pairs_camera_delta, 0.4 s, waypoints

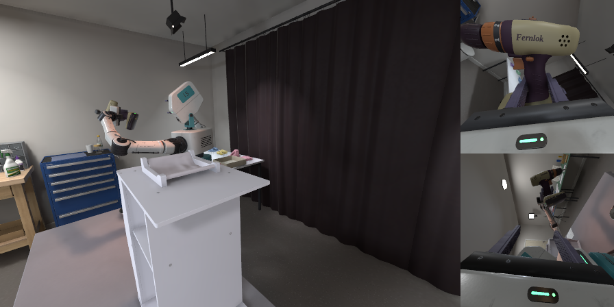R -547 -410 1681, -32 22 -92, 13 97 19, 90. L -787 -291 1438, -4 -26 97, 21 -95 -24, 47. Base. Camera 703, -3 -98 -22

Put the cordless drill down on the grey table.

R: position x=+2 y=-1 z=+0 rotation rx=+0.0 ry=+0.0 rz=+0.1 | L: position x=-32 y=+125 z=-68 rotation rx=-2.3 ry=-10.2 rz=+7.9 grip=-10 | base forward=+0 left=+0 turn_left=+0.0
